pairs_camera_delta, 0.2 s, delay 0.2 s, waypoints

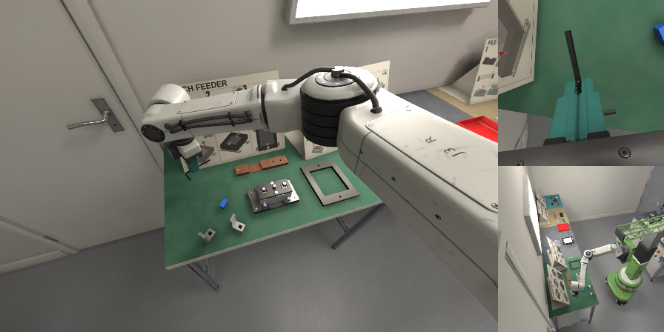R -180 3 601, 0 64 77, 64 59 -49, 5. Base. Head -22 50. Camera 570, 0 -64 -77

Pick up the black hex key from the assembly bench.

position x=+5 y=+28 z=+17 rotation rx=+0.0 ry=-16.0 rz=-19.4 grip=-5 | base forward=+0 left=+0 turn_left=+0.0 | head pan=-0.1 tilt=-0.1
